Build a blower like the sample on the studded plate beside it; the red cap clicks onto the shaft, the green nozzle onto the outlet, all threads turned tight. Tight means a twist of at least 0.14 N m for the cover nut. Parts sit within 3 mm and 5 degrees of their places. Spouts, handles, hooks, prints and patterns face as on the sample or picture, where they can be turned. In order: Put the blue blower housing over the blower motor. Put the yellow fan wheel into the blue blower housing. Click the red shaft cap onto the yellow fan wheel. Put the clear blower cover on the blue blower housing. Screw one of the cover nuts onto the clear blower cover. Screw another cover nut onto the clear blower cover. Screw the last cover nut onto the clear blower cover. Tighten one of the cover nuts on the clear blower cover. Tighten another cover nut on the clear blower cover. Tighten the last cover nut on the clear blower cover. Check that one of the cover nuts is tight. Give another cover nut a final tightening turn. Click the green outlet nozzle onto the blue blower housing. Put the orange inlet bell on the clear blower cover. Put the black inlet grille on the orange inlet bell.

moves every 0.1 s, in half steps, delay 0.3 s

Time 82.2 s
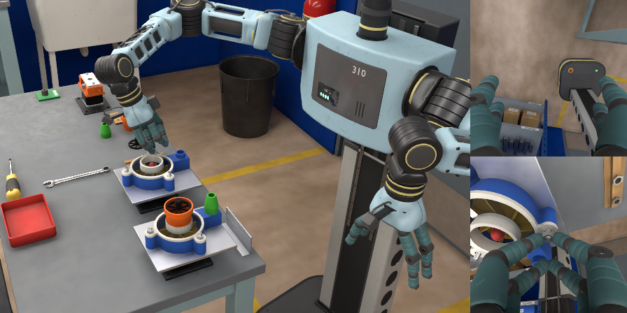C532 R456677543540592503492500600008t518488630i519512631m481506630r481495630e472616607 L570658426500600500436500577112t519566631i519434631m481434631r481566631e645614433

R501500502500500500500
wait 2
Rm500488493
Rt501507498i500488495m500492496r500508496
Rt500502500i500496499m500499499r500501499
Rt500499500i500501500m500503500r500497500
Rt500497500i500503500m500505500r500495500
Rt500495499i500506499m500508500r500492500
Rt500492500i500507499m500511501r500489501
Rt501491500i500505499r500491501
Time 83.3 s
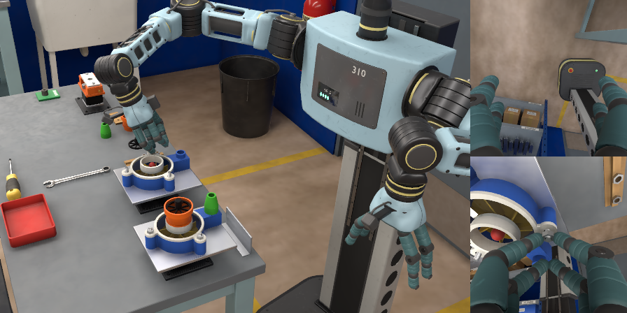C532 R456677543541591503493500600011t518487631i519513632m481508630r481493630e472616607 L570658426500600500436500577112t519566631i519434631m481434631r481566631e645614433

Rt501497501i500502500
R503496501t500500501
R501484502499496503500
R498472510
R497464532499494503500
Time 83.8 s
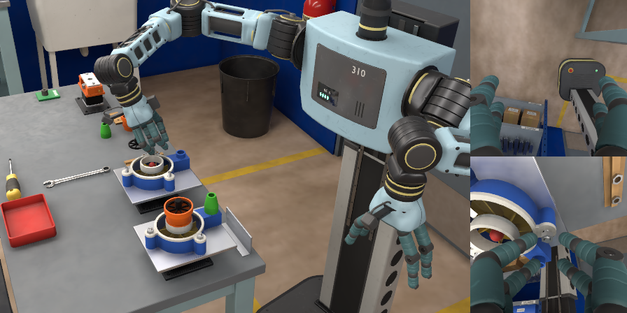C532 R456677543541591503493500600024t519480630i519520631m481519631r481481631e472616607 L570658426500600500436500577112t519566631i519434631m481434631r481566631e645614433

R498466563501488502500
R497474597500466500500
R496492619501444497500
R495522626501438497500
R494552620501448497500
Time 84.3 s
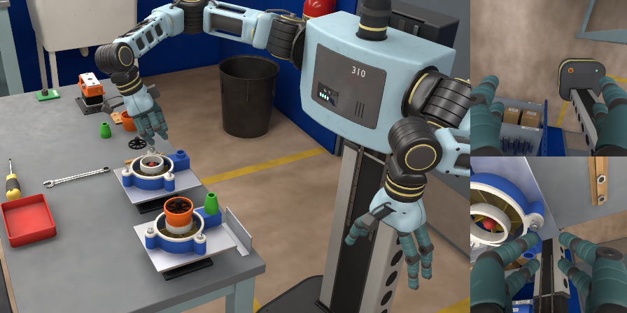C532 R456672549539592505487500599023t518480631i519519631m481519631r481481631e474615611 L570658426500600500436500577112t519566631i519434631m481434631r481566631e645614433

R496580590502466499500
R499594560
R502588528
R503572512
R502548504
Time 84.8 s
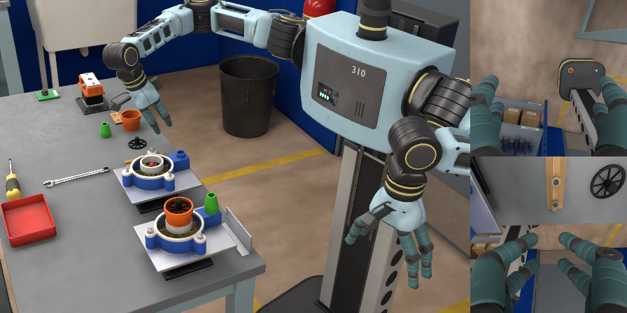C532 R454680572536592518455501589023t518480631i519519631m481519631r481481631e480619623 L570658426500600500436500577112t519566631i519434631m481434631r481566631e645614433

R501528502
hold
R503504501
hold
hold
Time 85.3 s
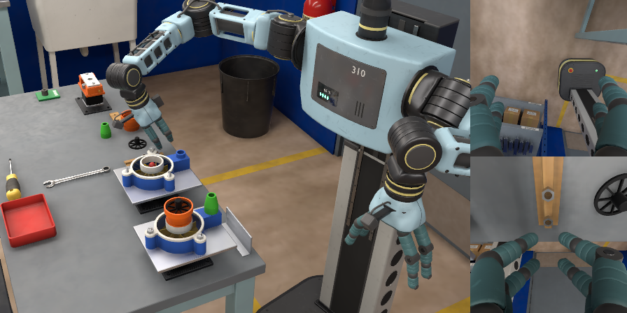C532 R454693575536591519453500588023t518480631i519519631m481519631r481481631e480621623 L569658426500600500436500577112t519566631i519434631m481434631r481566631e645614433

R503502501
R503510501
R503520501
R501530502500502500500
R500534500
R500528500
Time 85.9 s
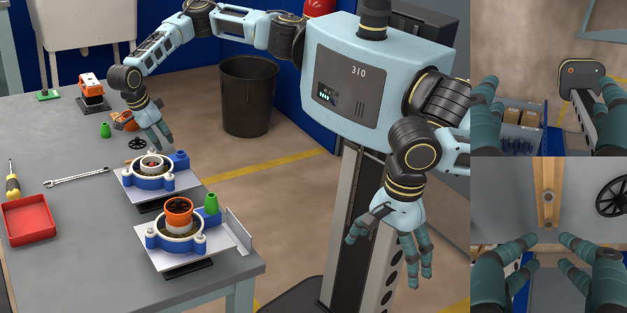C532 R454694575536592519453500588023t518480631i519519631m481519631r481481631e480621622 L569658426500600500436500577112t519566631i519434631m481434631r481566631e645614433

R503518501500500500500e494498492
R503508501e493494494
hold
hold
hold
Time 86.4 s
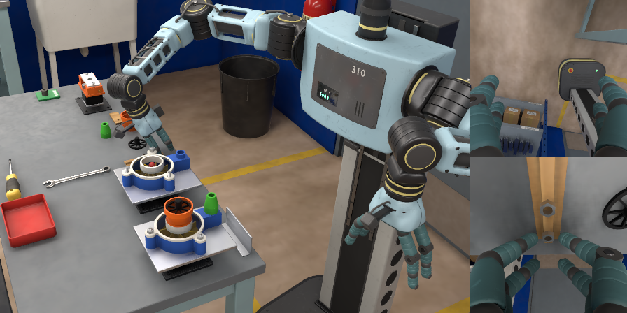C532 R454700575536591519454500589023t518480631i519519631m481519631r481481631e479622621 L569658426500600500436500577112t519566631i519434631m481434631r481566631e645614433

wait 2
Rt500505500i500495500m500495500r500504500
hold
Rt500505500i500495500m500495500r500504500
Rt500505500i500494500m500495500r500504500
Rt500505500i500495500m500495500r500504500
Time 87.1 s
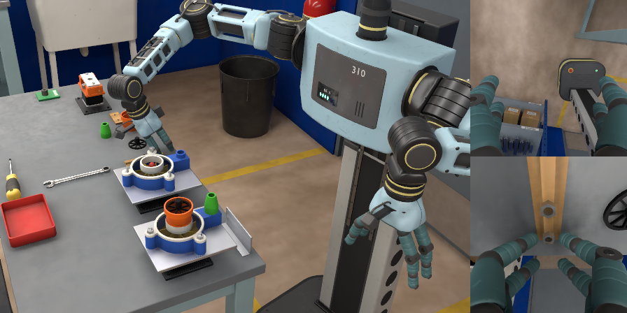C532 R454700575536591519454500589021t518482631i519519631m481519631r481481631e478621620 L569658426500600500436500577112t519566631i519434631m481434631r481566631e645614433

Rt500501500i500499500m500495500r500504500
Rm500495500r500504500
Rm500495500r500504500
Rm500495500r500504500
Rm500496500r500504500
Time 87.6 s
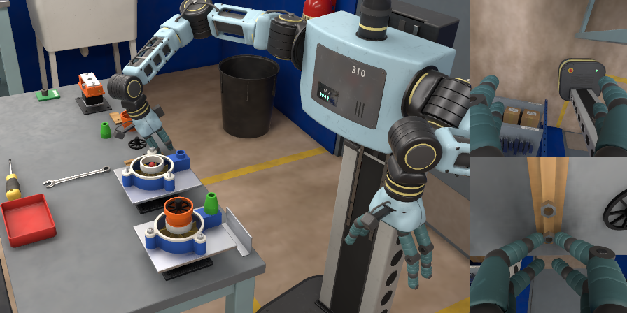C532 R454700575536591519454500589010t518487632i519514632m481511631r481488631e478621620 L569658426500600500436500577112t519566631i519434631m481434631r481566631e645614433

Rr500504500
Rt500502499i500497499m500498499r500501500
Rt500506498i500491497m500492497r500507497
Rt500510496i500485494m500486493r500512494
Rt500511495i500482492m500484491r500515492
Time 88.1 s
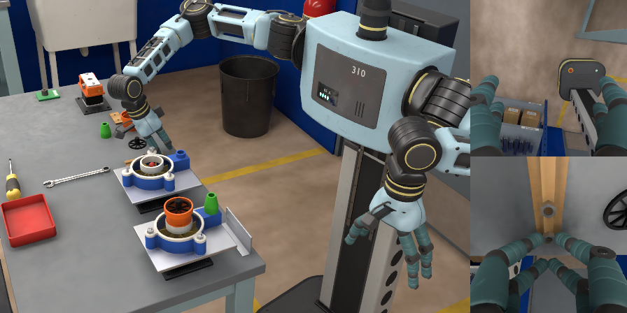C532 R454700575536591519454500589011t518487631i519514632m481506632r481492631e478621620 L569658426500600500436500577112t519566631i519434631m481434631r481566631e645614433

hold
Ri500482492m500485492r500515492
hold
hold
R501486502
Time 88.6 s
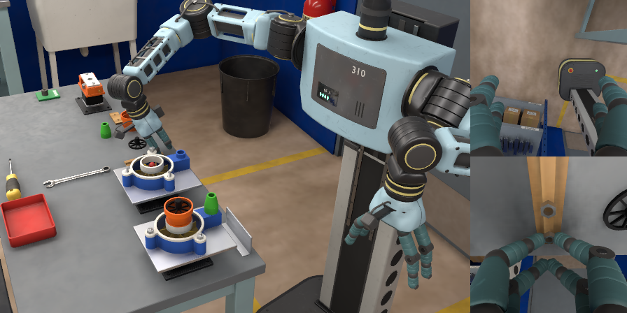C532 R454700575536591519454500589008t518489630i519513631m481504631r481493631e478621620 L569658426500600500436500577112t519566631i519434631m481434631r481566631e645614433

R501470502500498500500
R503450501500488500500
R503436501500474500500
R504430498500448500500
R504432498500424500500
R505436496500408500500
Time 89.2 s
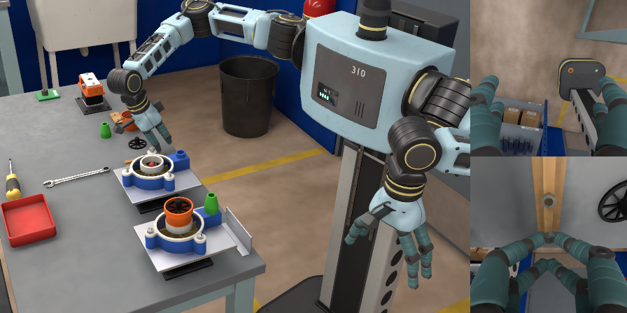C532 R454695575535591520451500587008t518489630i519513631m481504631r481493631e479621621 L569658426500600500436500577112t519566631i519434631m481434631r481566631e645614433

R505440496502400499500
R505446491502398499500
R507450488502396499500
R509456482502396499500
R511460477500396500500e504490505
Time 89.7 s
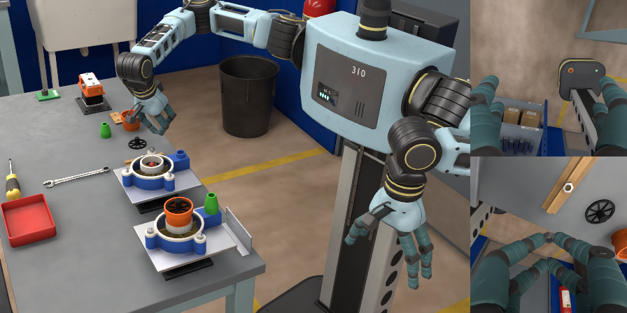C532 R454681574518592536411500545008t518489630i519513631m481504631r481493631e479619622 L569658426500600500436500577112t519566631i519434631m481434631r481566631e645614433

R513468472500396500500e504488505
R514474469499396498500
R513480467502396499500
R513484467502396499500
R513486465500396500500
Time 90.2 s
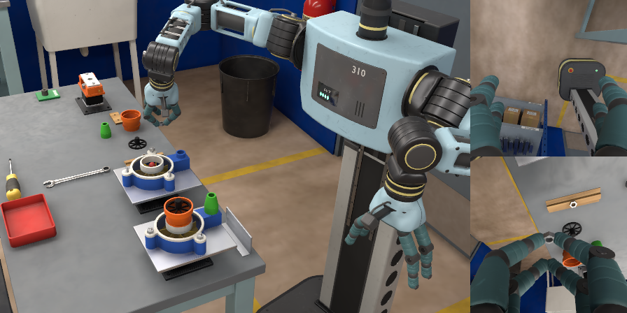C532 R455672569487591538405499470008t518489630i519513631m481504631r481493631e480617623 L569658426500600500436500577112t519566631i519434631m481434631r481566631e645614433

R513490467500396500500
R513492467500396500500
R513496467500396500500
R513496465500396500500
R511498466500396500500
